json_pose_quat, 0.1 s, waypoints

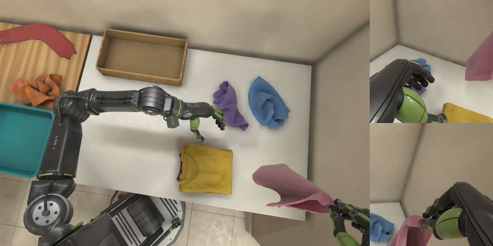R 604 -145 457, 37 37 -85, 91 6 42, 0, tips 17 40 125, 22 54 127, 4 49 125, -13 47 122, -28 49 109. L 533 145 238, -1 -71 -71, -99 9 -8, 60, tips 15 -9 124, 21 -84 125, 4 -84 125, -13 -84 122, -27 -87 109. Base. Camera 408 118 897, 11 15 -98, 80 -59 0
{"right": {"position": [0.604, -0.145, 0.457], "rotation": [0.021, 0.629, 0.729, 0.270], "gripper": 0.000, "thumb": [0.017, 0.040, 0.125], "index": [0.022, 0.054, 0.127], "middle": [0.004, 0.049, 0.125], "ring": [-0.013, 0.047, 0.122], "little": [-0.028, 0.049, 0.109]}, "left": {"position": [0.533, 0.145, 0.238], "rotation": [0.258, 0.611, -0.692, 0.284], "gripper": 0.060, "thumb": [0.015, -0.009, 0.124], "index": [0.021, -0.084, 0.125], "middle": [0.004, -0.084, 0.125], "ring": [-0.013, -0.084, 0.122], "little": [-0.027, -0.087, 0.109]}, "base": [0.000, 0.000, 0.000]}

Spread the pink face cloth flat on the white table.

{"right": {"position": [0.605, -0.146, 0.457], "rotation": [0.019, 0.634, 0.726, 0.266], "thumb": [0.023, 0.089, 0.092], "index": [0.018, 0.020, 0.109], "middle": [0.005, 0.036, 0.118]}, "left": {"position": [0.534, 0.144, 0.238], "index": [0.021, -0.085, 0.125], "middle": [0.004, -0.085, 0.125], "ring": [-0.013, -0.085, 0.122]}, "base": [-0.006, 0.002, 0.047]}
